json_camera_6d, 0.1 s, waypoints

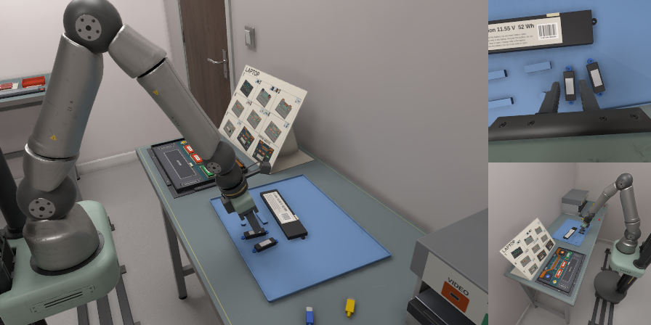R 26 158 949, 37 76 54, 29 45 -84, 31. Base. Camera 648, -5 -87 -49
{"arm": {"position": [0.026, 0.158, 0.949], "rotation": [0.881, -0.471, 0.052, 0.292, 0.454, -0.842], "gripper": 0.031}, "base": [0.000, 0.000, 0.000]}

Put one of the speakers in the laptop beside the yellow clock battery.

{"arm": {"position": [0.027, 0.179, 0.962], "rotation": [0.881, -0.469, 0.052, 0.292, 0.455, -0.841], "gripper": 0.031}, "base": [0.000, 0.000, 0.000]}
